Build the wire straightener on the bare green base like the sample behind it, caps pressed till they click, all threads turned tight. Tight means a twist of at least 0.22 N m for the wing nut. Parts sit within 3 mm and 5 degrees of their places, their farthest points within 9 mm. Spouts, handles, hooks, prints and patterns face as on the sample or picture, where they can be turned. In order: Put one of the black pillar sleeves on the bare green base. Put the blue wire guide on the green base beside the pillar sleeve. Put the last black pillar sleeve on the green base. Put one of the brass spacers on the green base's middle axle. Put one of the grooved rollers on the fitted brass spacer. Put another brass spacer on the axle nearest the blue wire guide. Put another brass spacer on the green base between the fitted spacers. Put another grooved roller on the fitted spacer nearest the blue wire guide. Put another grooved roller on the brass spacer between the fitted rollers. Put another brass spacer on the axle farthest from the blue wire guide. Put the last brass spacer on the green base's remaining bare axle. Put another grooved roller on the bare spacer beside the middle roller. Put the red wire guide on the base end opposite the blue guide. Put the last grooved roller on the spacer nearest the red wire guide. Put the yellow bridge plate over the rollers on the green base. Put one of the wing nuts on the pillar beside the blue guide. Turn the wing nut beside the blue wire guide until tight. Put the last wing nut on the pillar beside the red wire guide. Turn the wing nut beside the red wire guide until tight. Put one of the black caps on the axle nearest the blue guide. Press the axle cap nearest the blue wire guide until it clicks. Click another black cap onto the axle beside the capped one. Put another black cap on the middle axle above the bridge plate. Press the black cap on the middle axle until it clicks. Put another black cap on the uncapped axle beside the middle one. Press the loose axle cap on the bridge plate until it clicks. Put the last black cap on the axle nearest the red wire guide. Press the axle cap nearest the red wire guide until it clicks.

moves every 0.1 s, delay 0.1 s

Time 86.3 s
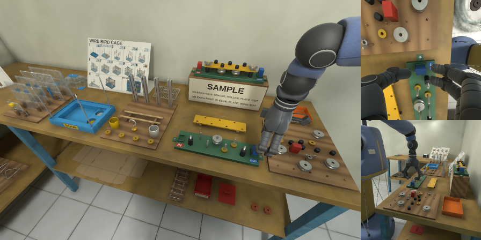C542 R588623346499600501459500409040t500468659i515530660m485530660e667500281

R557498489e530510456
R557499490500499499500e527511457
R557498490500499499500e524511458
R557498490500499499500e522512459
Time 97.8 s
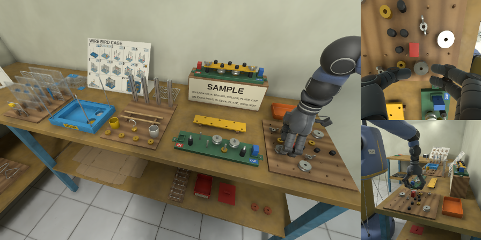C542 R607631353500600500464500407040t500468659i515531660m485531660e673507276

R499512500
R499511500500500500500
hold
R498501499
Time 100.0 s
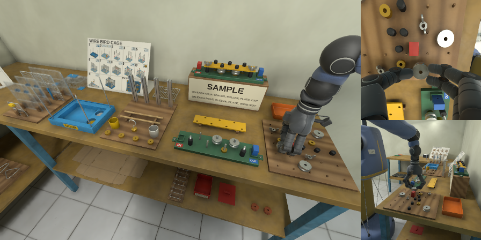C542 R605626353500600500465500407029t500472659i515523660m485523660e671502275

R459464499499498500500t500513493i500490495m500489495
R448477499499497500500e476483523
R442488499e473487529
R440495498500498500500e471493533
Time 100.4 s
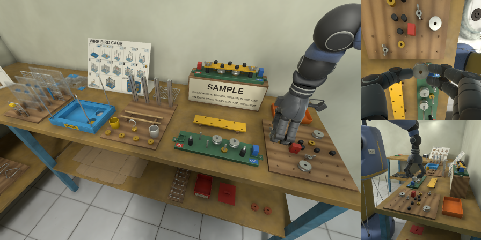C542 R588614353500600500468500405029t500472659i515523660m485523660e661494284

R441498498500498500500e470496534
R442501498500497500500e469498534
R443503499e468500534
R450508499500498501500e473505531
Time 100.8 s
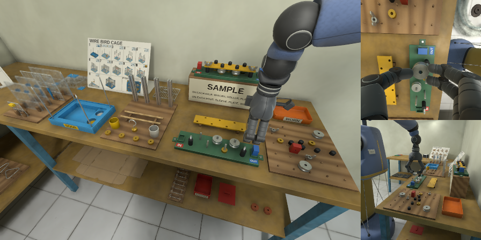C542 R563614353501600500471500404029t500472659i515523660m485523660e646491299

R461512499e479507525
R479515498500499501500
R493515498
R499511499
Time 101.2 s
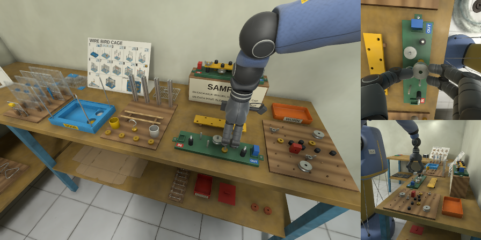C542 R550620352501600500473500404029t500472659i515523660m485523660e640494307

hold
R499500500
hold
hold
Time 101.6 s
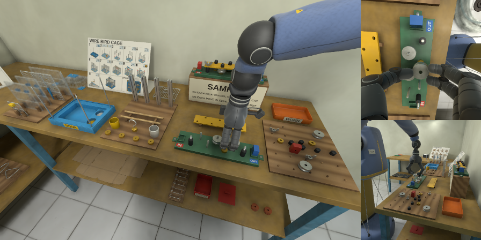C542 R550622352500600500473500404029t500472659i515523660m485523660e640496308

hold
R499499499
R499501499
R499502500
R499503500
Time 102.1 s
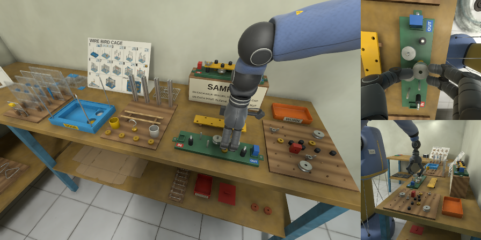C542 R550623353500600500473500404029t500472659i515523660m485523660e640496308

R499504499
R498505499
R498505499
R499504500
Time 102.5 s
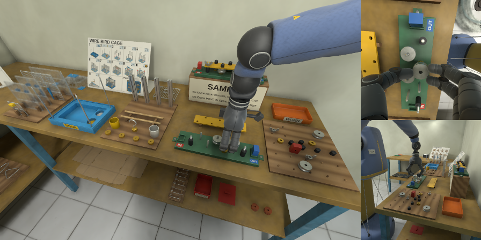C542 R550626352500600500473500404029t500472659i515523660m485523660e640498310

R499504500
R499504499
R499504499
R499504500
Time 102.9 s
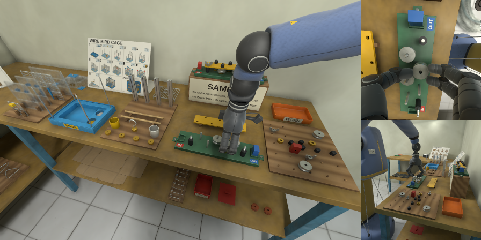C542 R550628352500600500473500404029t500472659i515523660m485523660e640500310

R499504500
R499505499
R499505499
R499505500
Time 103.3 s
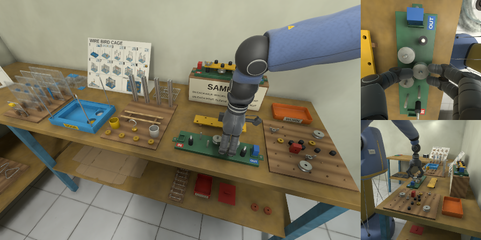C542 R550631352500600500473500404029t500472659i515523660m485523660e640501311

R499504500
R499504499e500503501
R499503499e500502501
Re500502501
